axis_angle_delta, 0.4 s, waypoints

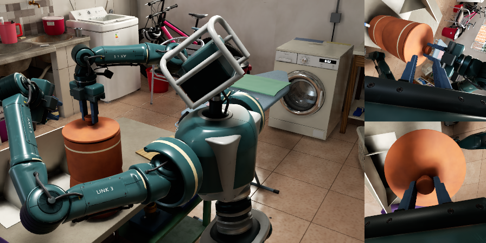R 431 115 359, 0 -1 -100, -100 0 0, 35. L 407 262 443, 30 -75 -59, 16 -58 80, 32. Base. Camera -447 901 865, 50 -76 -41, -84 -55 0

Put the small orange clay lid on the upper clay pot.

right position: -0.1 -0.1 -0.2; rotation: 0.96 -0.24 -0.11 0.5; gripper: 2.6
left position: -0.1 0.0 0.0
base: 0.0 0.0 0.0
